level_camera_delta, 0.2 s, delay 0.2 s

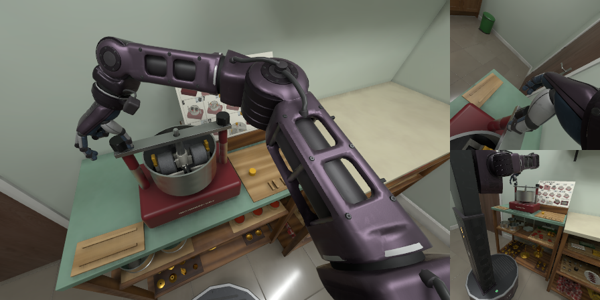R -262 285 277, 0 100 1, -92 0 -39, 64, tips 14 0 104, 20 77 105, 5 76 105, -8 34 55, -18 33 50. Base. Head -8 46. Camera 1394, 0 72 69, 100 0 0

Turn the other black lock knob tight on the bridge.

R508501525500500500498t499502500i500500500m500500500r500500500l500500500 B500500500
